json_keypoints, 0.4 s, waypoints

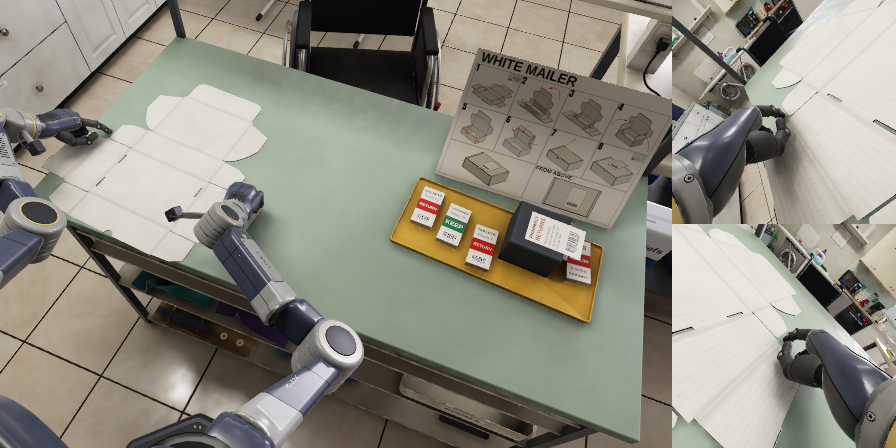R 605 63 847, 17 5 -98, 95 26 18, 0, tips 33 78 94, 29 110 121, 5 40 64, -10 37 59, -22 38 55. L 628 511 848, 17 -5 -98, -95 25 -18, 0, tips 33 -78 95, 29 -111 121, 6 -40 64, -10 -38 58, -22 -37 55. Base. Camera 118 -330 1753, 51 17 -84, 38 -92 4
{"right": {"points": [584.3, 57.5, 965.2, 595.3, 60.4, 845.3, 614.3, 65.7, 848.8], "thumb": [33.2, 78.1, 94.3], "index": [28.6, 110.4, 120.7], "middle": [5.4, 39.8, 63.8], "ring": [-9.9, 37.3, 59.2], "little": [-21.9, 37.6, 54.6]}, "left": {"points": [608.0, 516.4, 965.9, 618.7, 513.3, 846.0, 637.8, 508.4, 849.5], "thumb": [32.7, -77.8, 94.7], "index": [29.0, -110.7, 121.2], "middle": [5.7, -40.1, 64.3], "ring": [-10.1, -37.5, 58.5], "little": [-22.2, -37.3, 54.7]}, "base": [0.0, 0.0, 0.000]}

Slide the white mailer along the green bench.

{"right": {"points": [572.9, 49.3, 965.3, 584.0, 52.1, 845.4, 603.0, 57.4, 849.0], "index": [28.6, 109.4, 121.7], "middle": [5.4, 39.8, 63.7], "ring": [-10.0, 37.3, 59.1], "little": [-21.7, 37.7, 54.6]}, "left": {"points": [593.9, 492.6, 965.9, 604.8, 490.3, 846.0, 623.8, 485.3, 849.5], "thumb": [32.7, -77.7, 94.6], "index": [29.0, -110.0, 121.4], "middle": [5.8, -40.2, 64.7], "ring": [-10.1, -37.6, 58.3], "little": [-21.6, -36.7, 54.6]}, "base": [-0.1, -0.1, 0.000]}
